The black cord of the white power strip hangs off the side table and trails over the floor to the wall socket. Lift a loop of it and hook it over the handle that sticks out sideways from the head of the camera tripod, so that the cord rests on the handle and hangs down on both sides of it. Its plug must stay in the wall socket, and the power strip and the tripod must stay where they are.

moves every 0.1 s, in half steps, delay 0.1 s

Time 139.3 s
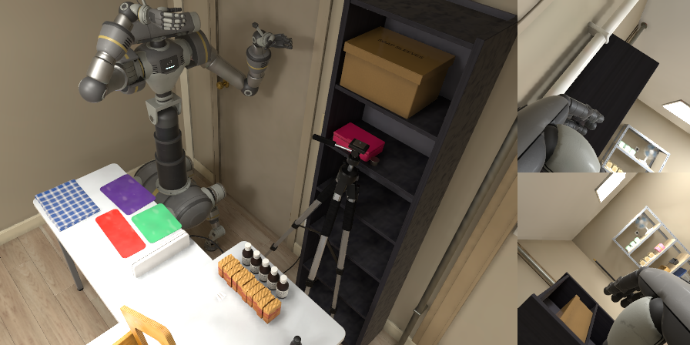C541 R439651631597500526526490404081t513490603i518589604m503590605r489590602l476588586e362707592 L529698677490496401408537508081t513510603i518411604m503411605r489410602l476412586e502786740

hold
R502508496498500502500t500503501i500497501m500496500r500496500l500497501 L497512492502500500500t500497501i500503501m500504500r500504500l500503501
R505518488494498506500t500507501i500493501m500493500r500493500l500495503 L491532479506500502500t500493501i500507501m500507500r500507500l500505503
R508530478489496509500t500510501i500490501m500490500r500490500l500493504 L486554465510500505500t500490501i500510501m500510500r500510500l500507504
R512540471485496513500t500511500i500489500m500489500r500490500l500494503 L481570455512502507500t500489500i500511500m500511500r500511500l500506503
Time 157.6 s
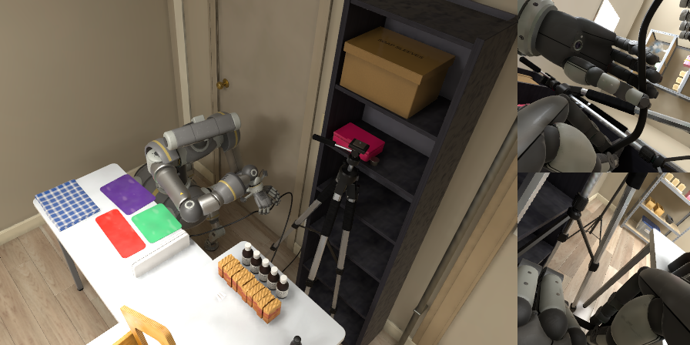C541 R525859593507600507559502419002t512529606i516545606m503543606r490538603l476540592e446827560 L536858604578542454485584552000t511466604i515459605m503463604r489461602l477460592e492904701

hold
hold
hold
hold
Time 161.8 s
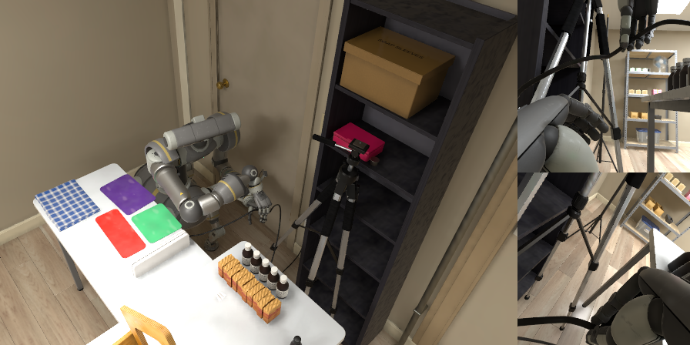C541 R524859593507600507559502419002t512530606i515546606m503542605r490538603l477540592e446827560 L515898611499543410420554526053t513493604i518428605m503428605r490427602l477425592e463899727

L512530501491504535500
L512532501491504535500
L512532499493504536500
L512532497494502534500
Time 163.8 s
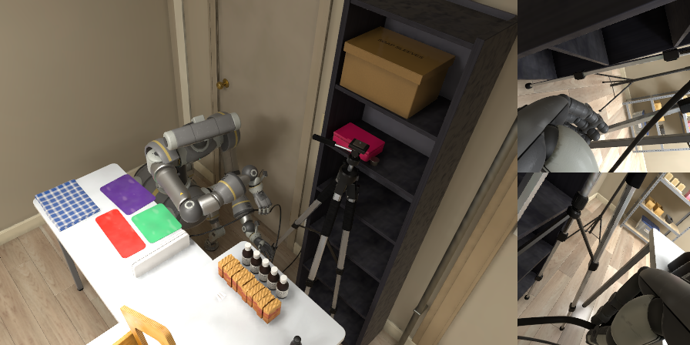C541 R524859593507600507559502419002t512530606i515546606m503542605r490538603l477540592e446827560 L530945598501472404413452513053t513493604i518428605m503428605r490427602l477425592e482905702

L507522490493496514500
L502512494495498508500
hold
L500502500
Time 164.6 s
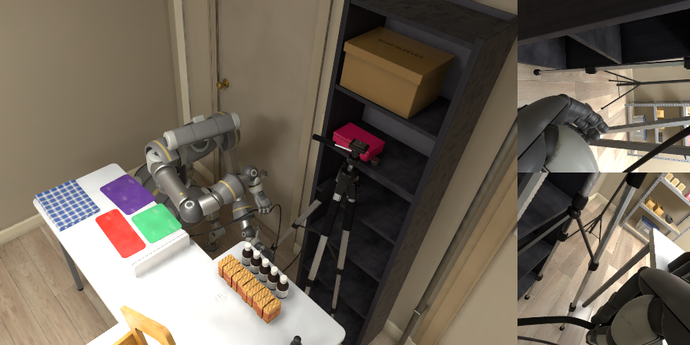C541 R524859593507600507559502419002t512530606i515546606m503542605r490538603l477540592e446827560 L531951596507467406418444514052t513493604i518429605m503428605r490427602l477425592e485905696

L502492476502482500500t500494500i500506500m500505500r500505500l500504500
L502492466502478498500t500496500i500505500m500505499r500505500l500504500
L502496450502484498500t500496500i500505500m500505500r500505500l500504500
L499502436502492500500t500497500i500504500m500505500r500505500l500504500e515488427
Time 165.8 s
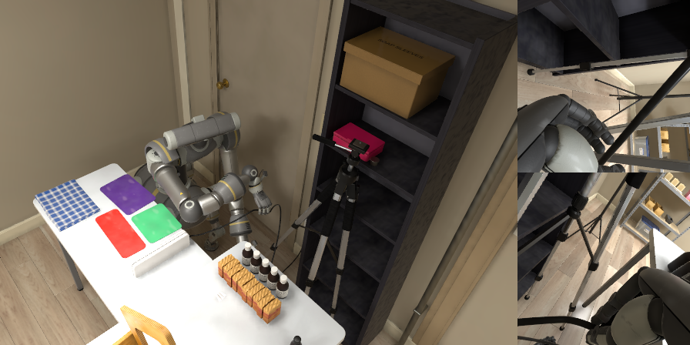C541 R524859593507600507559502419002t512530606i515546606m503542605r490538603l477540592e446827560 L532951573522468408417444500020t513478604i517446605m503447605r490446602l477441592e486899665

L500500500t500496500i500504500m500505500r500506500l500505500
Lt500496500i500504500m500505500r500506500l500505500
Lt500496500i500505500m500505500r500506500l500506500
Lt500496500i500505500m500505500r500506500l500506500
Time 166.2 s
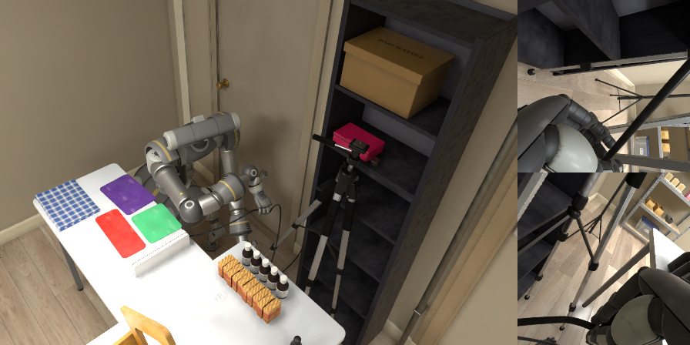C541 R524859593507600507559502419002t512530606i515546606m503542605r490538603l477540592e446827560 L532951573522469408417444500010t513474604i517450605m503453605r490454603l477447592e486899665

R498496494500502500500 L500486506502504496500t500496500i500505500m500506500r500506500l500506500
R497490486500504500500 L499464518503508490500t500494500i500505500m500507499r500505499l500506500
R496484476500508500500 L498442532505510482500t500493500i500505500m501507499l500506500e475528592
R496480468500512500500 L497424540508514476500t500492499i500505499l500506500
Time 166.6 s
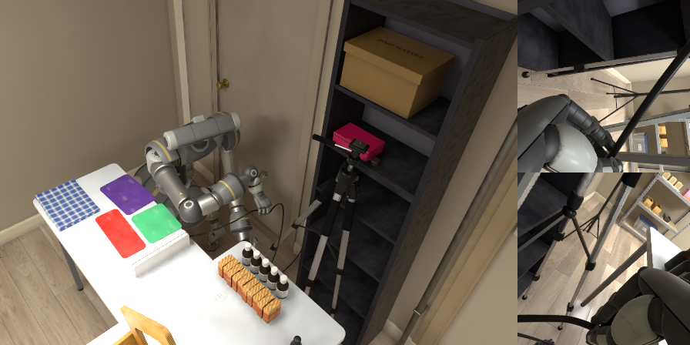C541 R524858591507600506557502418002t512530606i515546606m503542605r490538603l477540592e445827559 L532945576516469406414448502005t513473606i518456606m502456607r490461602l477455592e485902673

R495478464500512500500 L499412546508516474500t500493498i500504499m501504498r500501500
R495478462500512500500 L499404546508516472500t501485496i499507498m500507497
R493478459500514500500 L499400544510514475500t501478493i499510496m501509496
R493480457500514500500 L501400546513506481500t502474490i499512495m501510495
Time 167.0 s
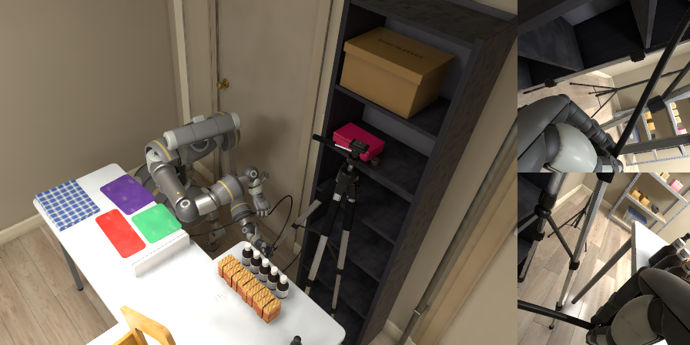C541 R523853583507600506549502413002t512530606i516545606m503543605r490538603l477540592e442824558 L531926585500475403407466509003t512473606i518457606m503458607r490462602l477460592e479906694

R493482457498512498500 L503398548517500483500
R491486455498510498500 L505398548519498485500e402492501
R491488455498508498500 L509400549519496485500i497511495e426490495
R491490455498508496500 L511402547519496485500t502475491e456492501
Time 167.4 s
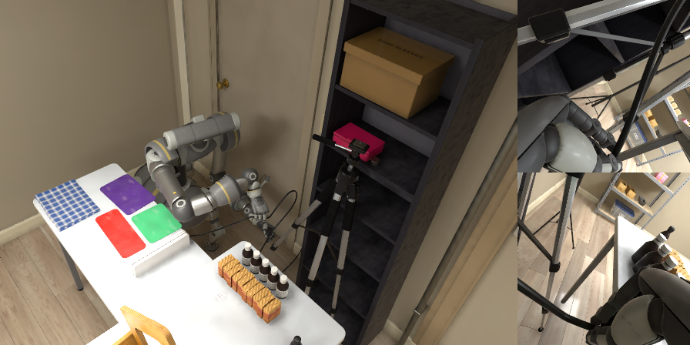C541 R521849573509599505541501409002t512529606i516545606m503543605r490538603l477540592e439822556 L531905596497490401403476505000t513471606i520458605m502459607r490462602l477460592e462905701

R491492455498508496500 L511400543517496485500e487496507
R493492455498508498500 L515400537517496485500e519504511
R493492459496508498500 L522398532517498485500e555508516
R493494463496506498500 L528396524515500483500e593510521
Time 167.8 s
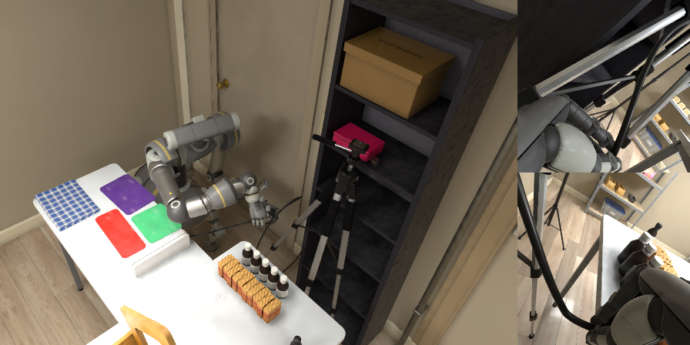C541 R520848563512599503535498406002t512529606i516545606m503543605r490538603l476540592e434822554 L535884605500504400401487500000t512470606i518456606m502459607r490462602l477460592e458904702

R494494472498504498500 L531396516513500483500e625504521
R497496480500504498500 L535400509513500483500e643492516
R499498486 L536398505511500481500e637482496
L532396504511500481500e620478472
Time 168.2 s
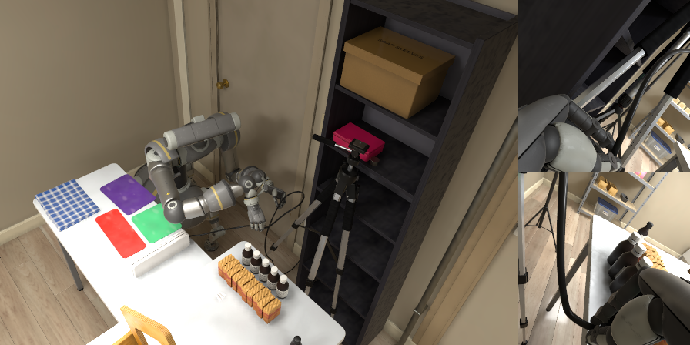C541 R519846557514599501532497405002t512529606i516545606m503543605r490538603l476540592e431821553 L542861609501515401400500499000t512470606i518456606m502459607r490462602l477460592e483905706

L526396500515500483500e614470452
R500498500 L520394497519498483500e617456436
L512394497521496481500
R500500500500500502500 L508398495523494482500
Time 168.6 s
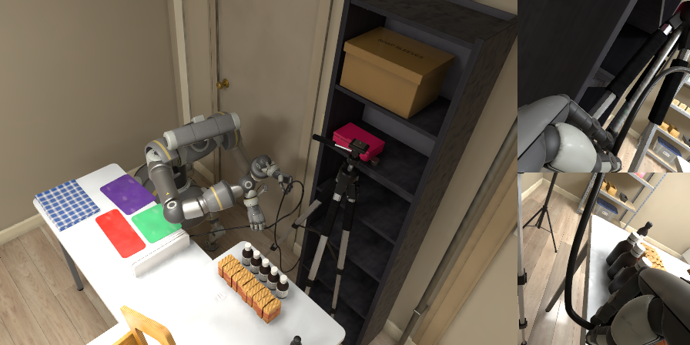C541 R518846557514599501532497405002t512529606i516545606m503543605r490538603l476540592e431821552 L547838609505527404401514499000t512470606i518456606m502459607r490462602l477460592e510898696

L505406492521496483500
R500500502 L502420494517496487500e584420450
L502442496511498491500e562436474
L502472498e527468488
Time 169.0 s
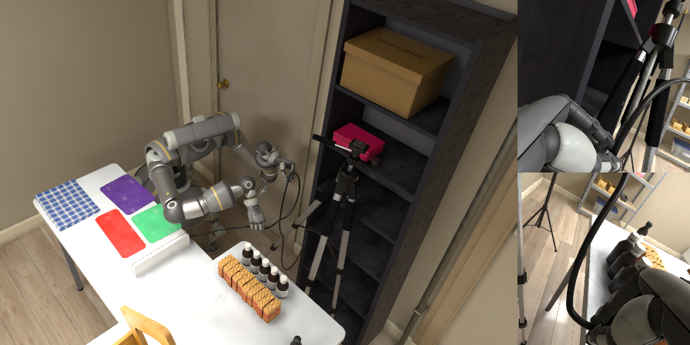C541 R518846557514599501532497405002t512529606i516545606m503543605r490538603l476540592e431821552 L549820608512540409403525498000t512470606i518456606m502459607r490462602l477460592e531882682

hold
L500500500500500500500
hold
hold
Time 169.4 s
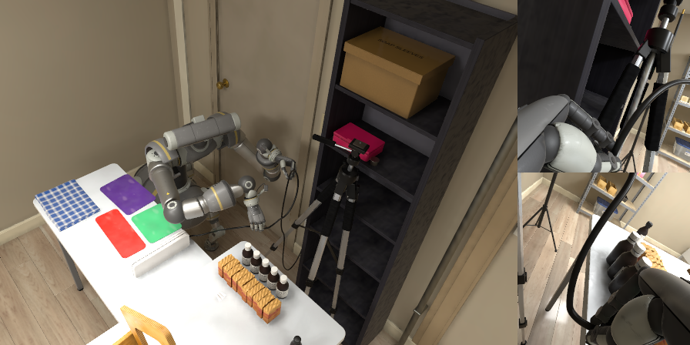C541 R518846557514599501532497405002t512529606i516545606m503543605r490538603l476540592e431821552 L549818607512541410403526499000t512470606i518456606m501459607r490462602l477460592e535878680

hold
hold
hold
hold
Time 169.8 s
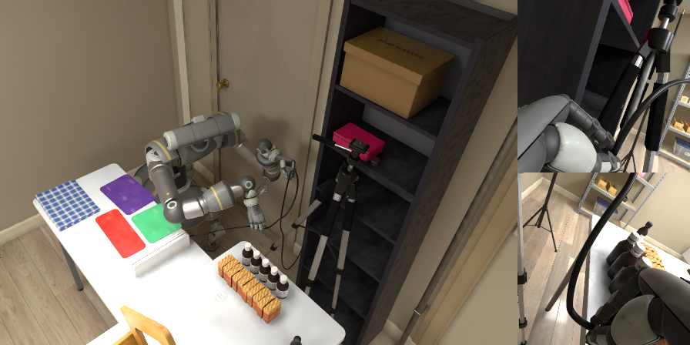C541 R518846557514599501532497405002t512529606i516545606m503543605r490538603l476540592e431821552 L549818607512541410403526499000t512470606i518456606m501459607r490462602l477460592e535878680

Rt503524491i500486495l500501500
Rt502513496i501496499m500503500r499508501l498507501
Rt501492499i502514501m500513500r498523502l498520502
Rt501480499i502523500m500523500r499529500l501530500
Rt501477498i501524498m500520499r500521499l504526498
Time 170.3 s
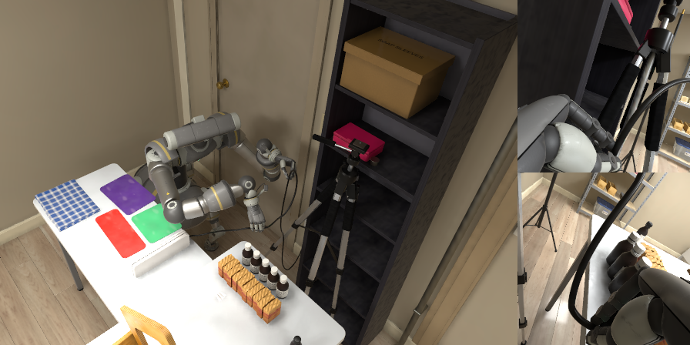C541 R518846557514599501532497405006t512529606i517547607m503548606r489547604l474548594e431821552 L549818607512541410403526499000t512470606i518456606m501459607r490462602l477460592e535878680

Rt500484499m500516499r502509498
Ri500507499r501506499l502505498
Ri500502500m500504500
Rl499499500
